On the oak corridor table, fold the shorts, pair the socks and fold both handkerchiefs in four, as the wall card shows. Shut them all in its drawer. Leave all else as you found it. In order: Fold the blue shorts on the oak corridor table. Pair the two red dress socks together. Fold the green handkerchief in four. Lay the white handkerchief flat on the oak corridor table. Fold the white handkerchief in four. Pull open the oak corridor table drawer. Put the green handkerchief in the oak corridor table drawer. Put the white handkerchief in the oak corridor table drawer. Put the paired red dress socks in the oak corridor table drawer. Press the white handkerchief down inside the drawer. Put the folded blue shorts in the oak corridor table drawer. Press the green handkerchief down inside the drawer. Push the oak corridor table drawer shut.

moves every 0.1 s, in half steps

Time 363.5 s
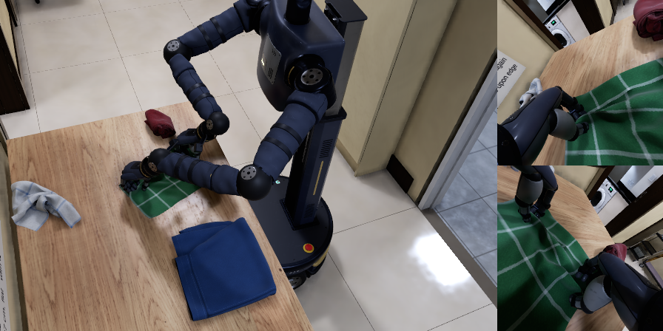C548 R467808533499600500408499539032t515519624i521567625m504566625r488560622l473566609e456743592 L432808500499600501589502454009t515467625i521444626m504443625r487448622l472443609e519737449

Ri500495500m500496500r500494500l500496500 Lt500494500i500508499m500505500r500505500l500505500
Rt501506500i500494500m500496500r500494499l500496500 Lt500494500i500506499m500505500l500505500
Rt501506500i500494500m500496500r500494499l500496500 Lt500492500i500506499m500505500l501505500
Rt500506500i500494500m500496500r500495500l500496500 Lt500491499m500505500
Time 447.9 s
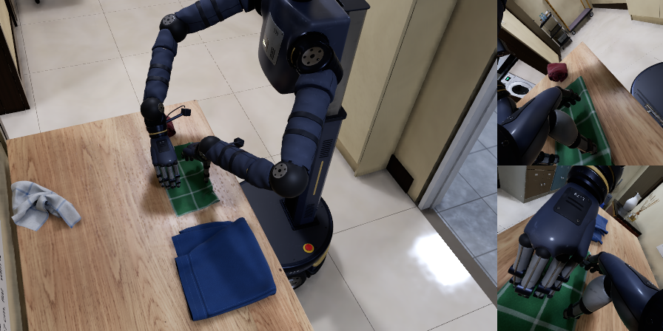C548 R458802510506600501535499406090t515495625i521599625m504600625r488600622l472600605e453727605 L480802517495600498541500409091t515506625i521401625m504401626r487400622l472401605e540723441

R505504491499490502500 L500504511501510503500
R503502497
hold
hold
hold
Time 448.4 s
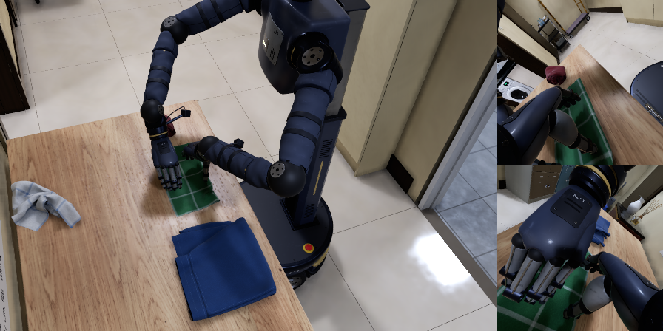C548 R458802509505600501538499407090t515495625i521599625m504600625r488600622l472600605e453728603 L480802518494600499538501408091t515506625i521401625m504401626r487400622l472401605e538723442

hold
L503500499
hold
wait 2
R502504501 L500506500
